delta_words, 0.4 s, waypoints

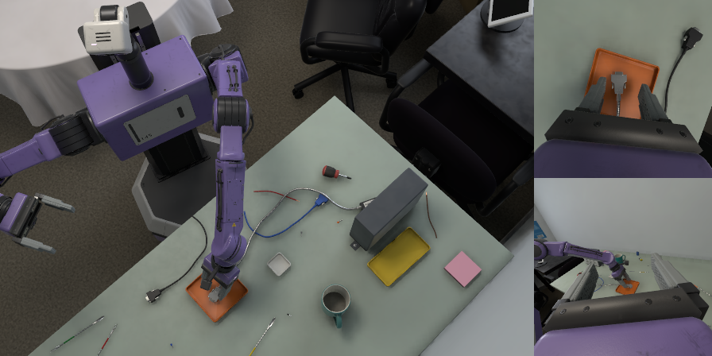R -542 1219 370, 95 7 -30, -30 -2 -95, 94. L -224 1576 297, -29 89 -34, -76 0 65, 58. Base. Camera 1632, -4 93 37, 100 5 0

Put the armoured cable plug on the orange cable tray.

R right 0 L right 28 up 67 away 32 tipaway 0 B500500500
